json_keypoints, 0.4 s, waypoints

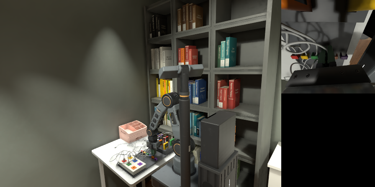R 347 -7 50, 1 -2 -100, -98 -18 0, 3. Base. Camera -495 832 762, 74 -65 -18, -67 -74 -6
{"arm": {"points": [346.4, -4.3, 169.5, 358.8, -5.0, 49.6, 335.8, -9.3, 49.5]}, "base": [0.0, 0.0, 0.000]}

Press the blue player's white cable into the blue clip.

{"arm": {"points": [345.9, -2.1, 151.5, 358.2, -3.3, 31.5, 334.8, -6.7, 31.5]}}
